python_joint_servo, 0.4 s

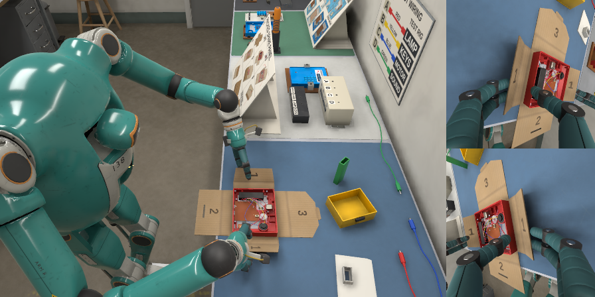R joints 36 35 -16 96 67 -81 126, 502 -142 46, 20 58 -79, -3 -80 -60, 31, tips 0 -25 145, 12 24 147, -12 23 146. L joints 33 36 -24 110 53 -78 155, 472 110 45, 33 -48 -82, 24 -79 56, 32, tips 0 25 145, 12 -24 147, -12 -24 146. Torso joints 480. Base. Camera 534 -596 881, -13 69 -72, 99 15 -3
right.servo_j([0.622, 0.605, -0.274, 1.670, 1.175, -1.410, 2.204])
right.gripper.move(0.031)
right.move_thumb(0.000, -0.025, 0.145)
right.move_index(0.012, 0.024, 0.147)
right.move_middle(-0.012, 0.023, 0.146)
left.servo_j([0.575, 0.626, -0.419, 1.928, 0.922, -1.353, 2.698])
left.gripper.move(0.032)
left.move_thumb(0.000, 0.025, 0.145)
left.move_index(0.012, -0.024, 0.147)
left.move_middle(-0.012, -0.024, 0.146)
torso.move(0.480)
base.move(0.000, 0.000, 0.000)

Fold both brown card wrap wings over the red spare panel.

right.servo_j([0.676, 0.576, -0.289, 1.673, 1.210, -1.457, 2.230])
right.move_index(0.012, 0.023, 0.147)
right.move_middle(-0.012, 0.022, 0.146)
left.servo_j([0.653, 0.606, -0.413, 1.884, 1.023, -1.402, 2.656])
left.gripper.move(0.031)
left.move_middle(-0.012, -0.022, 0.147)
